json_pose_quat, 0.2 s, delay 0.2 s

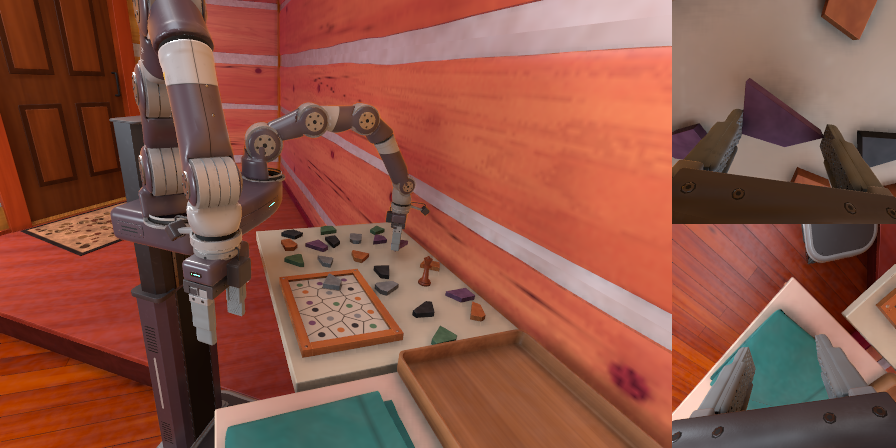R 307 -381 251, -1 0 -100, 1 100 0, 65. L 457 456 60, 0 0 -100, 10 -100 0, 81. Base. Camera 608 -771 614, -28 88 -38, 94 32 5
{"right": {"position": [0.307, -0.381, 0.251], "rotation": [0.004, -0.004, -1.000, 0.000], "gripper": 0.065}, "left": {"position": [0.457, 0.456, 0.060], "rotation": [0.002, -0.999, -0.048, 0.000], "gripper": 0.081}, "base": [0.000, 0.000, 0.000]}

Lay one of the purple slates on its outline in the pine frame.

{"right": {"position": [0.307, -0.382, 0.251], "rotation": [0.004, -0.004, -1.000, -0.001]}, "left": {"position": [0.436, 0.375, 0.068], "rotation": [-0.001, -0.992, 0.123, 0.000], "gripper": 0.073}}
